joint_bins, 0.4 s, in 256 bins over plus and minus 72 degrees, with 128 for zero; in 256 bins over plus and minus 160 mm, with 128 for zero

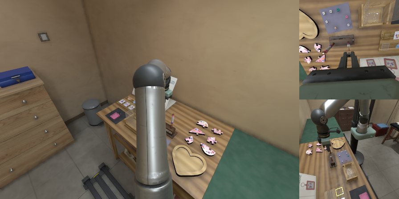R joints 42 35 -20 84 13 63 26, 367 -479 219, 0 0 -100, 100 -2 0, 12. Torso joints 512. Base. Camera -11 84 759, 52 -61 -60, -76 -65 0

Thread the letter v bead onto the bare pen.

128 131 129 131 129 123 127 20 128 128 128 128
